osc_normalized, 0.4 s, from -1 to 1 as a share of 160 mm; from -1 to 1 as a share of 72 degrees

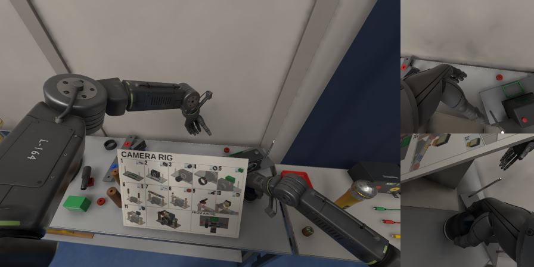R 456 -157 860, 13 -10 -99, 64 77 1, 51, tips 13 7 105, 20 70 106, 5 70 105, -8 34 54, -18 33 49. L 626 48 998, -21 -56 -80, -67 -52 53, 81, tips 13 10 103, 18 -89 104, 3 -89 105, -11 -90 102, -24 -88 86. Base. Camera 136 8 1467, 71 8 -70, 11 -99 0

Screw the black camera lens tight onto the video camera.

[0.000, -0.005, 0.231, 0.141, 0.024, -0.117, 0.11, 0.003, 0.006, -0.003, -0.002, -0.008, -0.003, 0.000, -0.009, -0.001, 0.000, 0.000, -0.014, 0.004, 0.000, -0.009, 0.002, 0.002, 0.000, 0.000, 0.000, 0.000, -1.00, 0.000, 0.000, 0.000, 0.000, 0.000, 0.000, 0.000, 0.000, 0.000, 0.000, 0.000, 0.000, 0.000, 0.000, 0.000, 0.000, 0.000, 0.000]
